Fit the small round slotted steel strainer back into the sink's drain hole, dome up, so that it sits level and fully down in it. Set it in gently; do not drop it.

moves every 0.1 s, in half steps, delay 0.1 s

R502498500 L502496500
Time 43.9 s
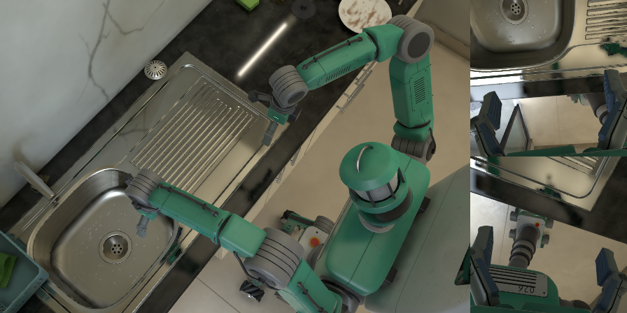C568 R540813395500600500551500586116e617759430 L457830334500600500551500586116e530759291

B500500497
B500499490
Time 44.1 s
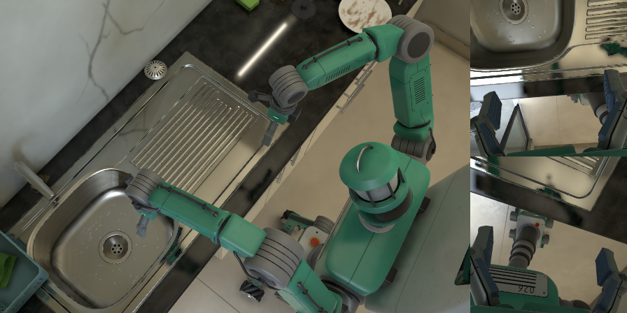C568 R540814395500600500551500586116e617759430 L457829334500600500551500586116e530759292

B499499480
B498498470
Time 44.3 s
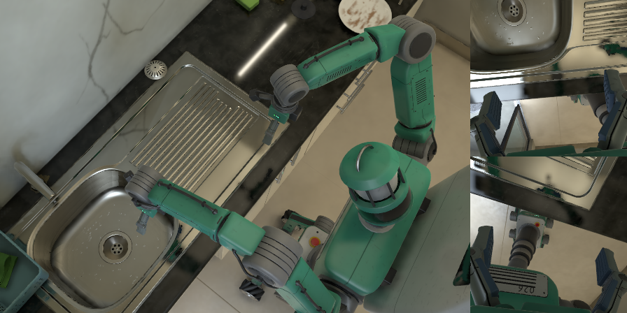C568 R541814396500600500553500585116e619759430 L457830337500600500553500585116e529759293

B498498461
B498497452
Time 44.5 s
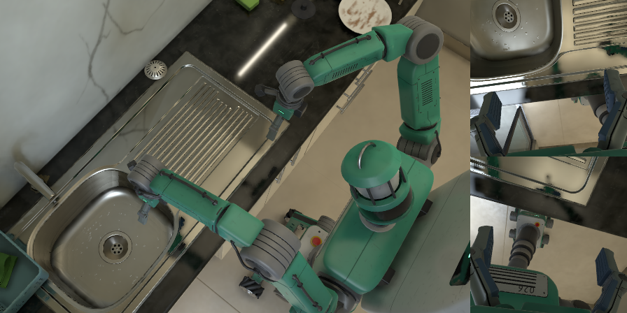C568 R545813400500600500557500582116e624759430 L459830345501600500557500582116e528759296

B498497443
B497496436
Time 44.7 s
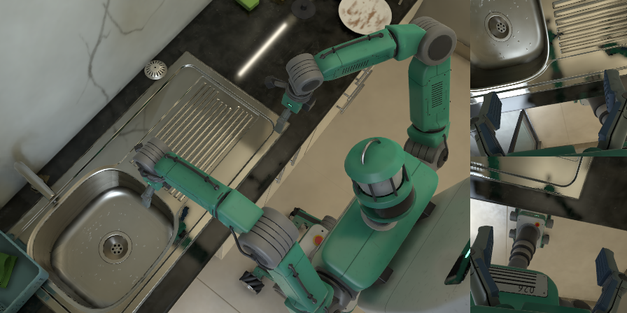C568 R552814405500600500563500578116e632759429 L461830357501600500563500577116e527759303

B497496430
B497496426
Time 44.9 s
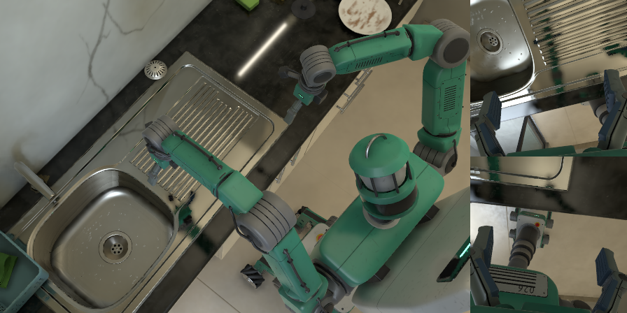C568 R561814411500600500571500571116e642759428 L466830373501600500571500571116e526759311

B497496422
B496496419
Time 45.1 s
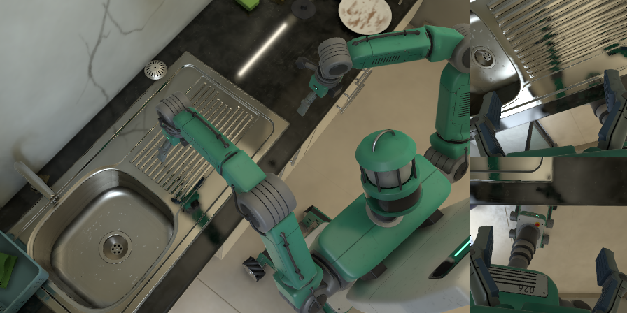C568 R572814417500600500578500562116e654759424 L474829389500600500578500562116e526759321

B496495419
R504496497 B496495419
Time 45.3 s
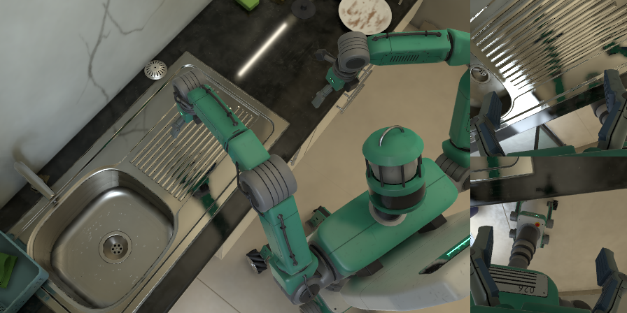C568 R585814422500600499585500552116e667759419 L484830406500600500585500552116e527759332

B496495421
B497496424
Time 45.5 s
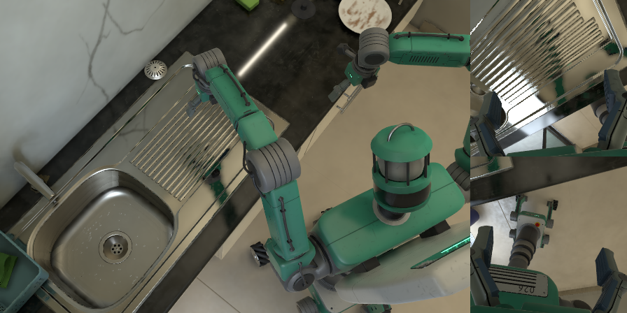C568 R598813425500600500591500542116e679759412 L496829422500600499591500542116e530759343

B497496428
B497497433
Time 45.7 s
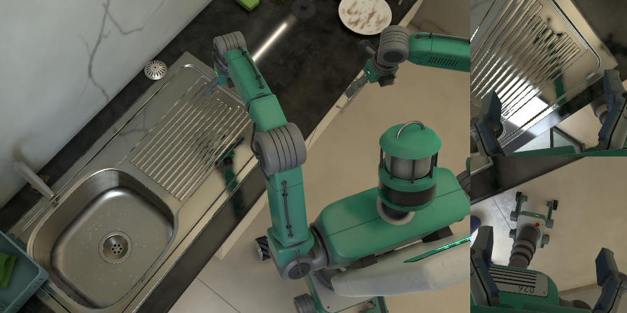C568 R611813426500600500595500531116e690759404 L508829435500600499595500531116e534759353

L499498496 B497497440
B498497447
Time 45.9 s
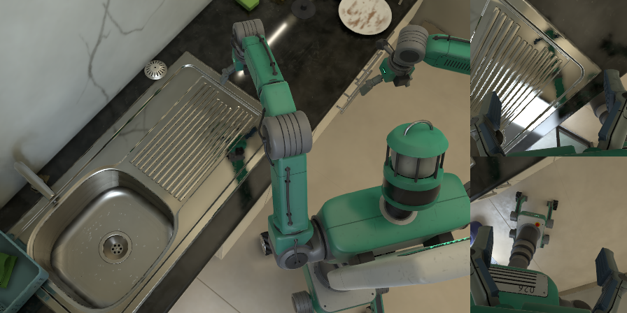C568 R621813426500600500598500522116e698759396 L521829445500600499598500522116e538759361

B498497456
B498498465
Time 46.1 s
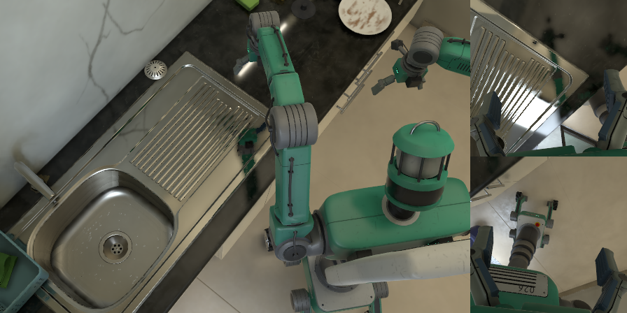C568 R630813425500600500599500514116e705759389 L530829451500600499599500514116e542759367

B499499475
B500499485
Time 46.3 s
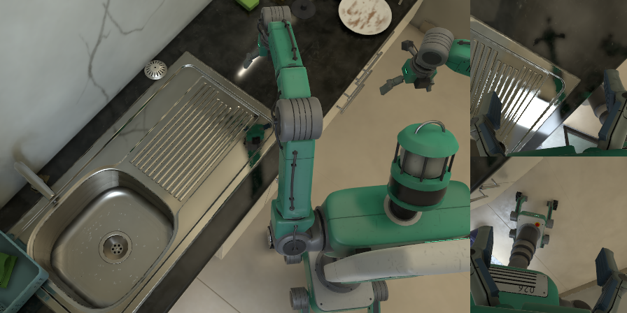C568 R635813425500600500600500510116e709759384 L537829455500600499600500509116e545759371

hold
hold
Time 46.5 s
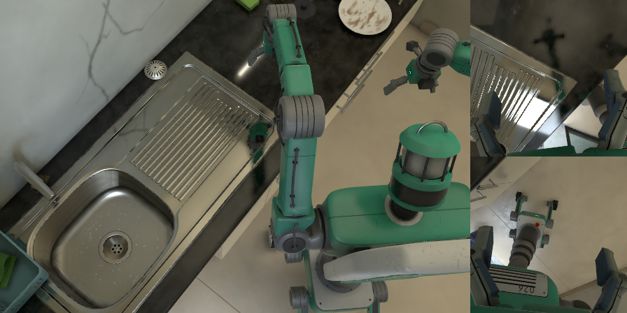C568 R637813424500600500600500508116e710759382 L540829457500600500600500508116e546759373

hold
hold
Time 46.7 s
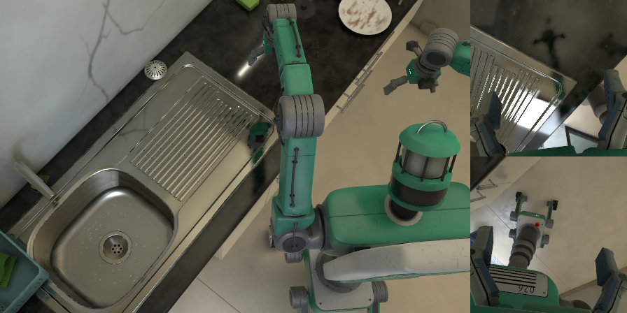C568 R637813424500600500600500508116e710759382 L539829457500600500600500508116e546759373

hold
L482502501502496502481
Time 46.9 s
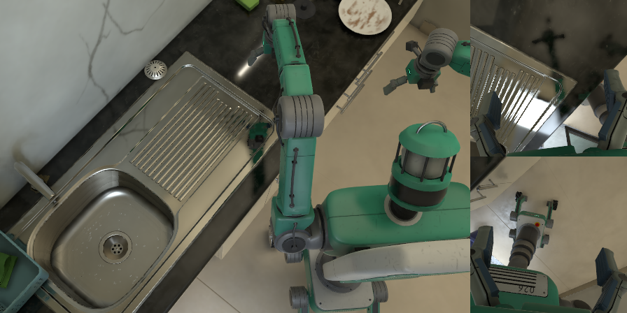C568 R637813424500600500600500508116e710759382 L539829457500600500600500508116e546759373

L460508504504492501500
L434514507504486501500
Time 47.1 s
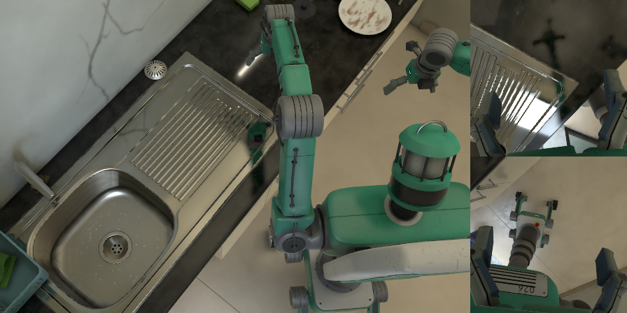C568 R637813424500600500600500508116e710759382 L537830457499600501600501510116e546759373

L414518510507482505500
L403522512511478506500
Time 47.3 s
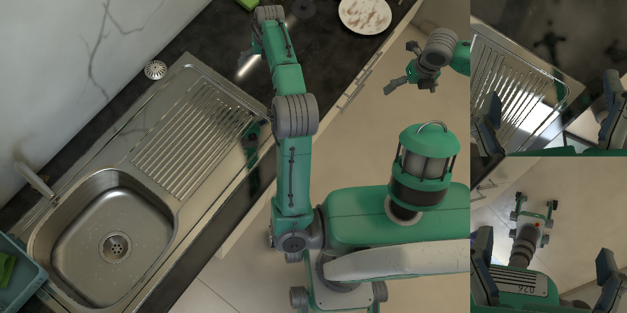C568 R637813424500600500600500508116e710759382 L529832458499600502599501516109e543760374

L399522512511476506500
L395522513511476506500
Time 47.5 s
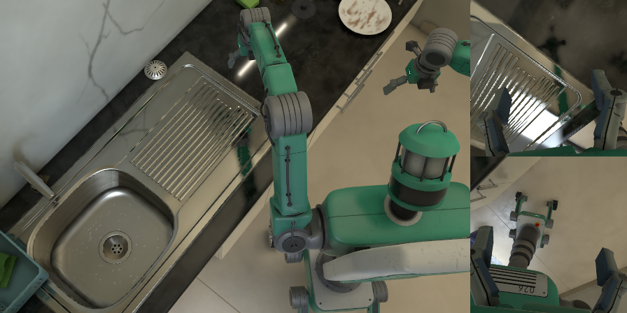C568 R636813424500600500600500508116e710759382 L518835460497600506597502524097e539761375

L395524513511476506500
L395524513511476506500
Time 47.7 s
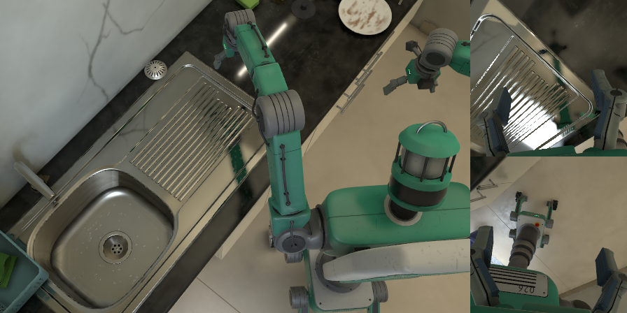C568 R636813424500600500600500508116e710759382 L507838462494599509595503533097e535763377

L397522513511474506500
L397522515511474506500
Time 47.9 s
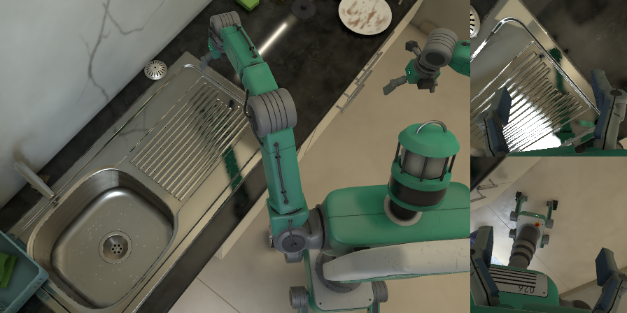C568 R636813424500600500600500508116e710759382 L495841464491599512591503541097e530765379

L397522515511476508500
L397522513511476508500
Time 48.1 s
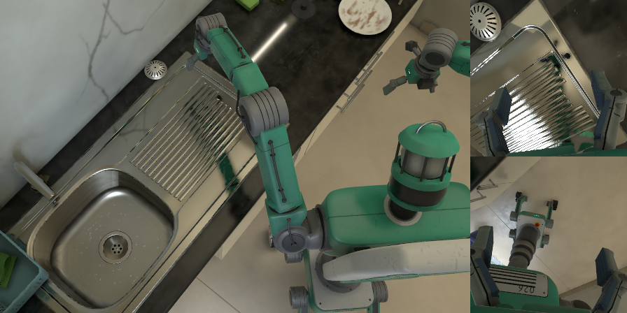C568 R636813424500600500600500508116e710759382 L484843466488598515587503550097e526768381

L397524513511474506500
L399528516511474506500
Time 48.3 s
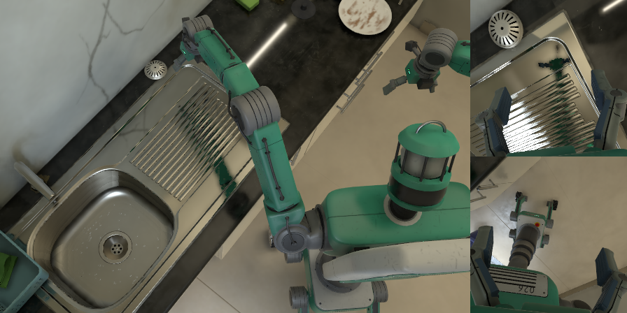C568 R636813424500600500600500508116e710759382 L473846467484597518582503558097e521772384

L404534520511476508500
L410546523511478506500
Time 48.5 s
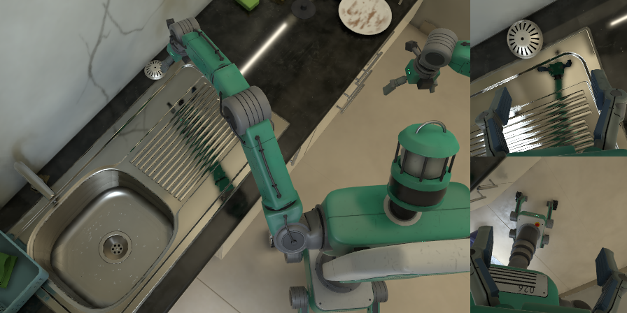C568 R636813424500600500600500508116e710759382 L461850469481596519576502565097e517778387

L421556527509482505500
L436562529507486505500
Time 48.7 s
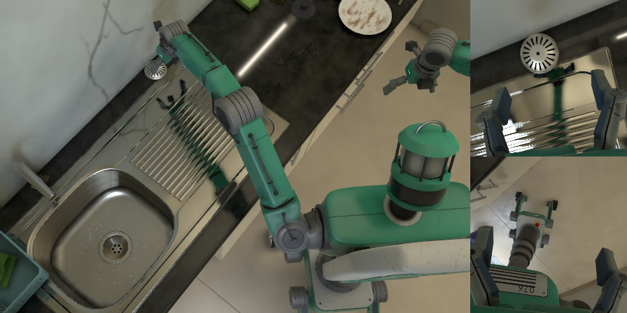C568 R636813424500600500600500508116e710759382 L452856472478595521570501571097e512785390

L452560526505492503500
L469548521505496503500
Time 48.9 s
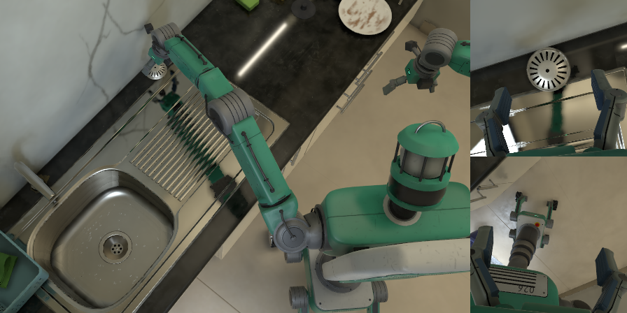C568 R636813424500600500600500508116e710759382 L445863475475595521567501574097e508794394

L484532513
L497512507
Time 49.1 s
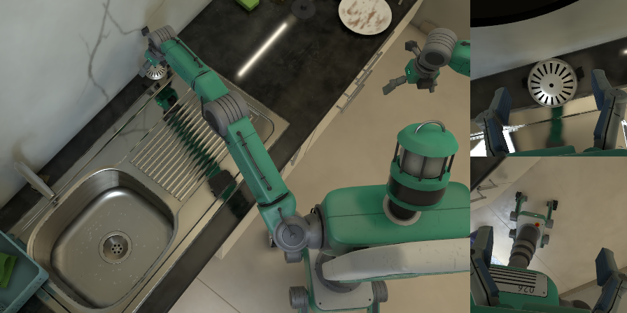C568 R636813424500600500600500508116e711759382 L441868478475594522566500575097e505802396

L502500500
hold
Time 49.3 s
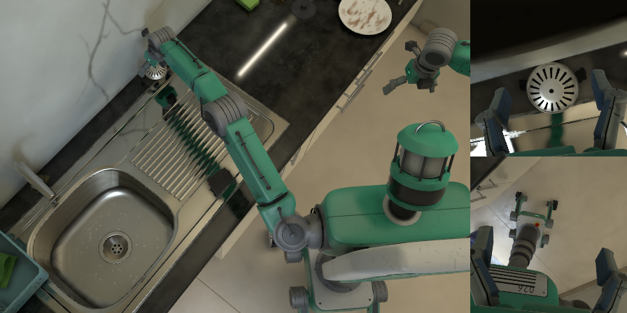C568 R636813424500600500600500508116e711759382 L441870479474594522566500575097e504805397

hold
hold
hold
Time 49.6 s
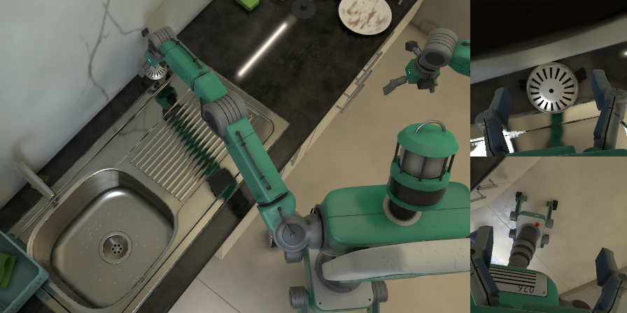C568 R636813424500600500600500508116e711759382 L441870478474594523566500575097e504805397

L506494497
L508492497
hold
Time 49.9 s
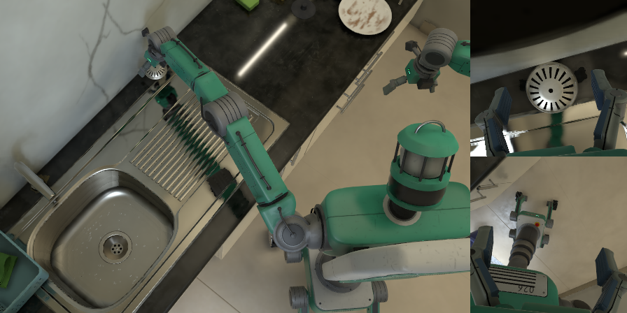C568 R636813424500600500600500508116e711759382 L441869478474594523566500575097e504804397

hold
hold
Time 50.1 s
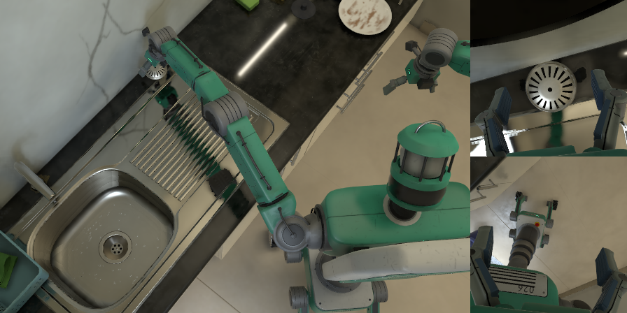C568 R636813424500600500600500508116e711759382 L442869478474594523566500575097e505804397

L503506495
L503516495
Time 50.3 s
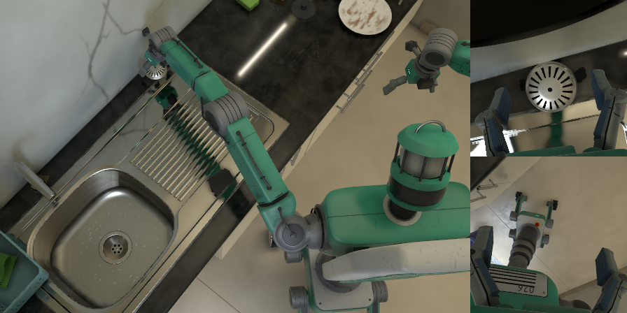C568 R636813424500600500600500508116e711759382 L442869478474594523566500575097e505804397

L503522495
L503520495
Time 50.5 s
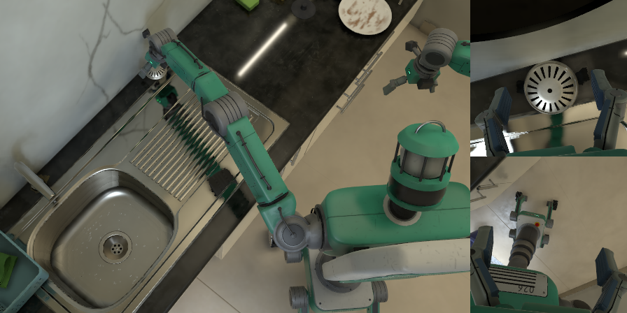C568 R636813424500600500600500508116e711759382 L442872478474594523566500575097e505804397

L503512495
L503506495
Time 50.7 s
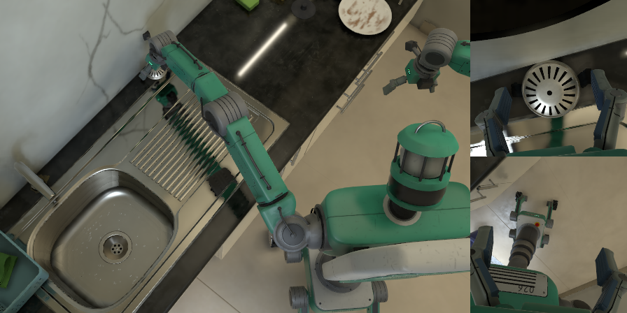C568 R636813424500600500600500508116e711759382 L442874478474594523566500575097e504805398

hold
L504498497
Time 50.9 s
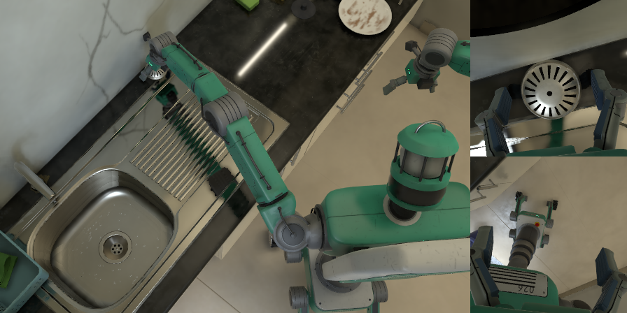C568 R636813424500600500600500508116e711759382 L442875478474594523566500575097e504805398

L504496497500498500473
hold
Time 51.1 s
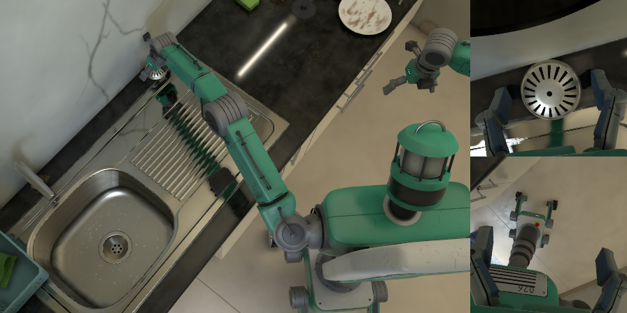C568 R636813424500600500600500508116e711759382 L442875478474594523566500575097e504805398

L504494497
hold
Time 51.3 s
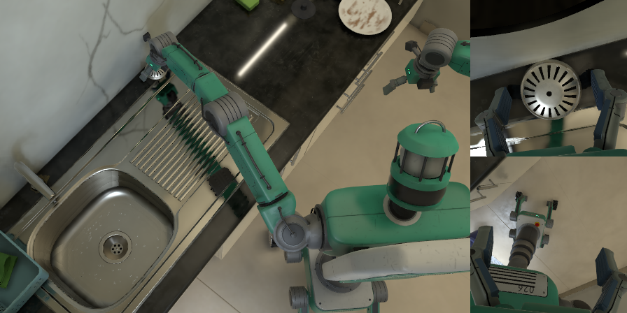C568 R636813424500600500600500508116e711759382 L442875478474594522565500576097e504805398

hold
hold
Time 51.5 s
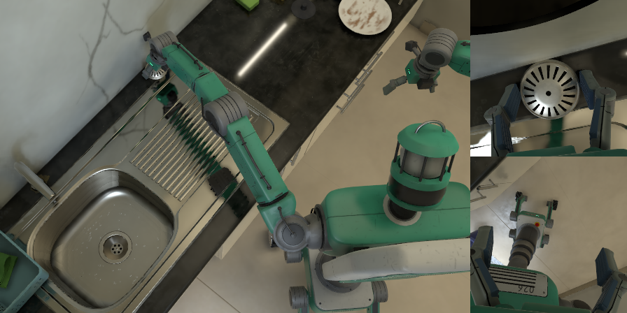C568 R636813424500600500600500508116e711759382 L442875478474594522566500576075e505805398

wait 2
L501482496500500500494
L503464493
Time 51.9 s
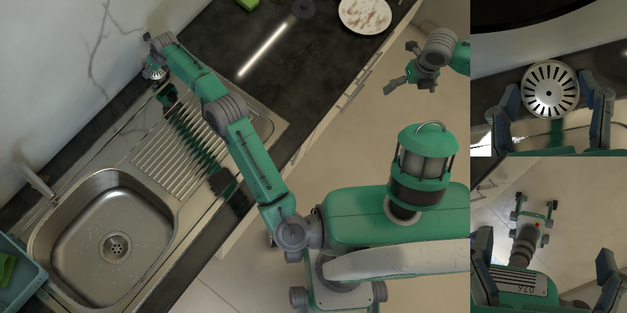C568 R636813424500600500600500508116e711759382 L442875478474594522565500576075e505805398

L505448481
L506442463
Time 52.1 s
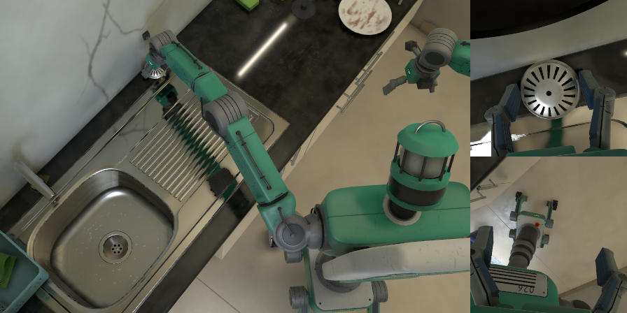C568 R636813424500600500600500508116e711759382 L442872478474594522565500576075e505804397

L506436438
L507438418500498500500
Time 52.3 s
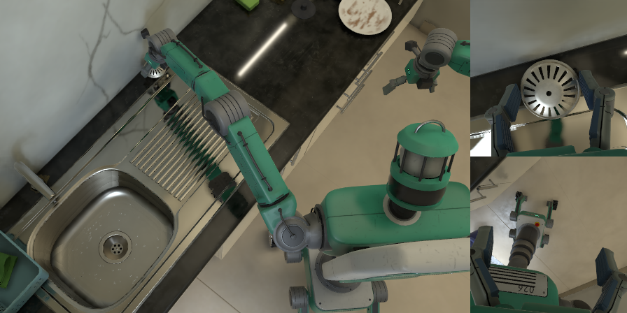C568 R636813424500600500600500508116e711759382 L442867474474594523565500576075e505797394

L498450401500488500500
L489466392498478500500
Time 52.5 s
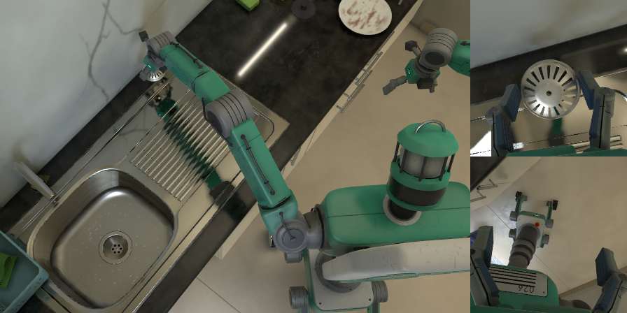C568 R636813424500600500600500508116e711759382 L442859463474594523564499576075e508781384

L482484391498472500500
L478494390498468500500
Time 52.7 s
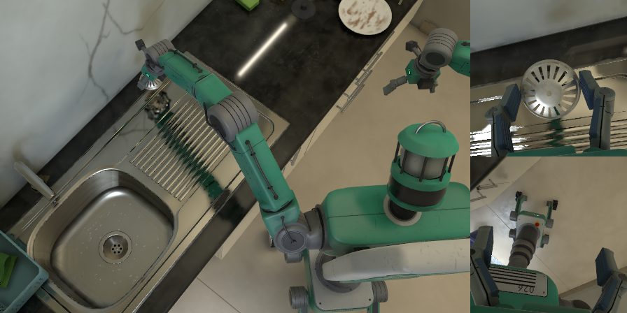C568 R636813424500600500600500508116e711759382 L441857455472594521559500580075e509778382

L476496388498468500500
L476496388498468500500
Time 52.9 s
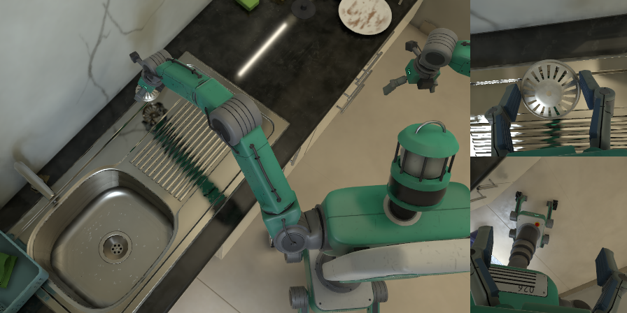C568 R636813424500600500600500508116e710759382 L438856443470594518550500587075e510773377

L476496388498468500500
L476496388498468502500
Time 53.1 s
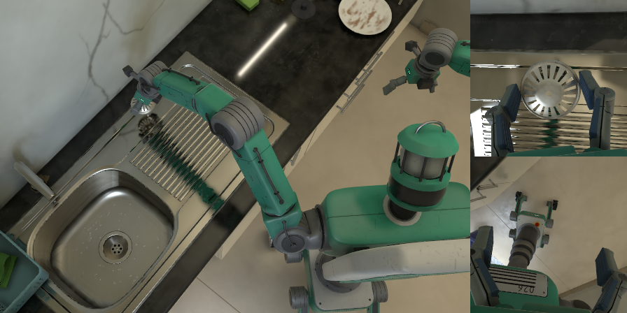C568 R636813424500600500600500508116e710759382 L435856431468594514540500592075e511769373

L476496390498468502500
L478496390500466502500
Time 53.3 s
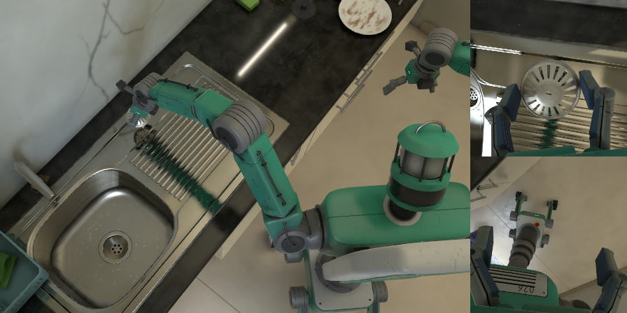C568 R636813424500600500600500508116e710759382 L432857420466594510528500596075e512766369

L478496390500466500500
L476496388498468500500
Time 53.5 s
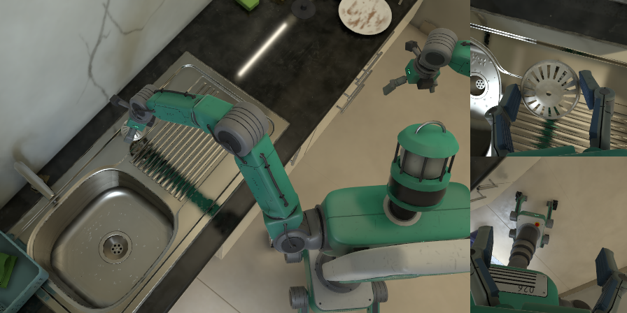C568 R636813424500600500600500508116e710759382 L430857408465593506516500599075e513764367

L476496388498468500500
L478496390498468502500
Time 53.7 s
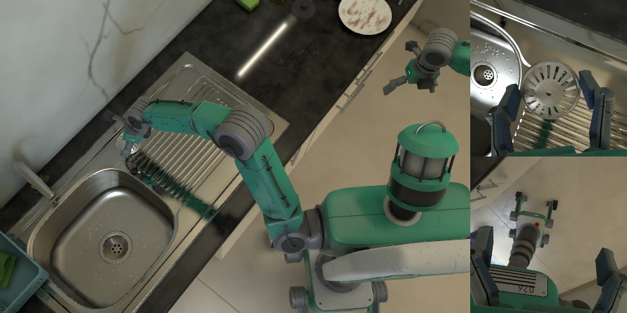C568 R636813424500600500600500508116e711759382 L427856396464593502504500600075e513762364

L478496390498468502500
L478496390498468502500
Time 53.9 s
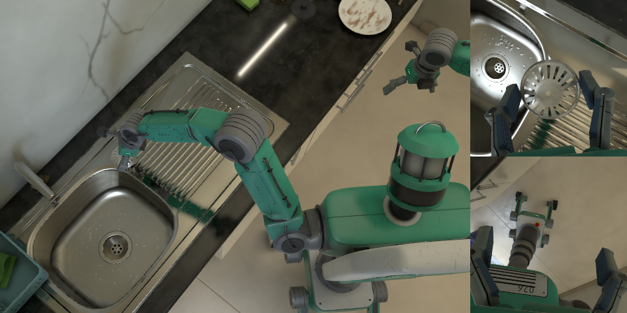C568 R636813424500600500600500508116e710759382 L424857384464593497492500600075e512761362

L476498390500468500500
L476500390500468500500
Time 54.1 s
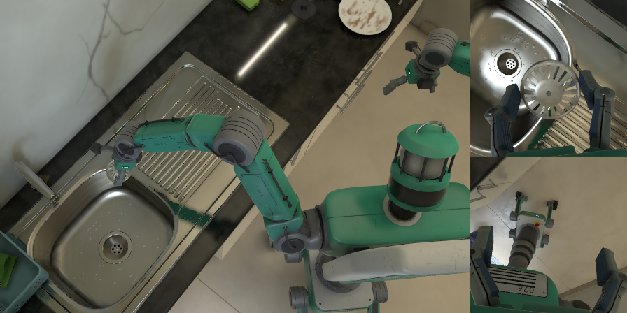C568 R636813424500600500600500508116e711759382 L421857373464593493481500598075e511761359

L478512390498466502500
L481526396498466502500
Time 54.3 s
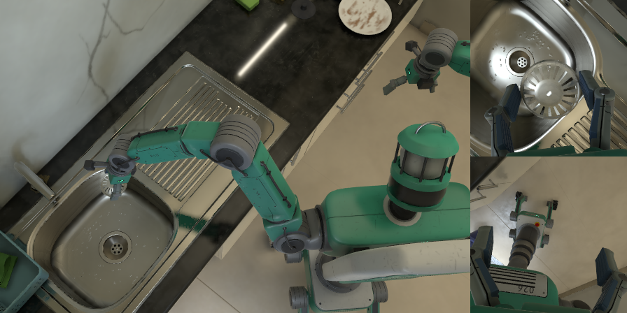C568 R636813424500600500600500508116e711759382 L418857361466593489469500595075e509761357

L483546406498472502500
L485564417498478502500
